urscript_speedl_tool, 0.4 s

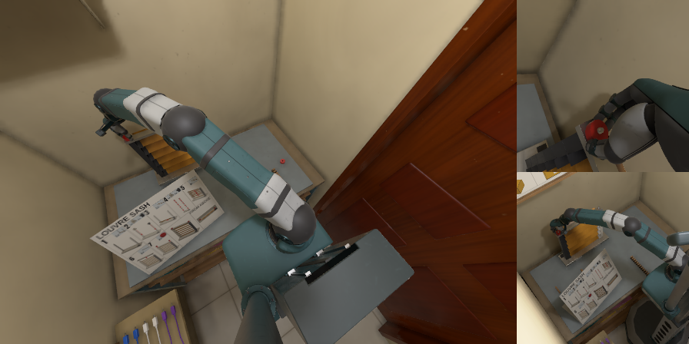R -559 551 504, 1 100 2, -87 0 49, 23, tips 13 28 124, 22 66 125, 4 65 124. Base. Camera 1695, 0 86 51, 100 0 0

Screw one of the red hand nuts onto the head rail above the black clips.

speedl(in_tool([-0.005, -0.001, 0.001, -0.08, 0.49, 0.68]), a=5)
rq_move(236)
set_thumb([0.002, 0.011, -0.007])
set_index([-0.002, -0.006, -0.005])
set_middle([0.002, -0.004, -0.003])
set_base([0.000, 0.000, 0.000])
